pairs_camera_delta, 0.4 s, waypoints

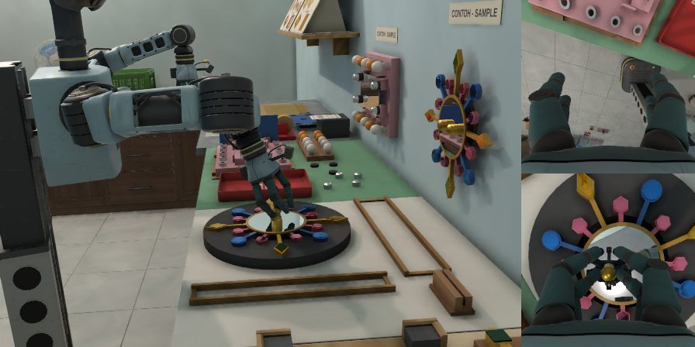R 47 79 1199, 43 90 12, -37 29 -88, 16, tips 19 -16 131, 19 16 131, -19 18 132, -19 -17 132. L -232 -220 1658, 4 96 29, 34 26 -90, 112, tips 19 66 131, 19 -66 131, -19 -66 131, -19 66 131. Base. Camera 488, -4 -96 -29

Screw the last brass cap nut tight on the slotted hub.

R: position x=-11 y=+3 z=-9 rotation rx=+2.0 ry=+59.2 rz=+17.7 grip=-1 thumb thumb_x=+0 thumb_y=+0 thumb_z=+0 index index_x=+0 index_y=+0 index_z=+0 middle middle_x=+0 middle_y=-6 middle_z=-2 ring ring_x=+0 ring_y=+7 ring_z=-3 | L: position x=+0 y=+1 z=+0 | base forward=+0 left=+0 turn_left=+0.0
